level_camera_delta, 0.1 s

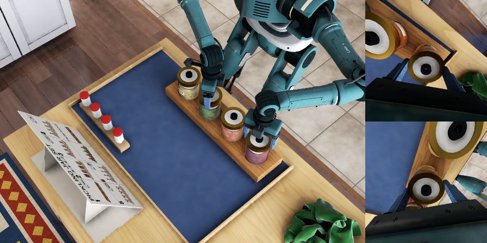R 64 1352 993, 0 100 0, 25 0 97, 84. L 220 1353 810, 0 100 0, 87 0 -49, 83. Base. Camera 1497, -2 84 55, 100 2 0

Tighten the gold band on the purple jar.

R501501500500546500488 L500500499500547500490 B500500500
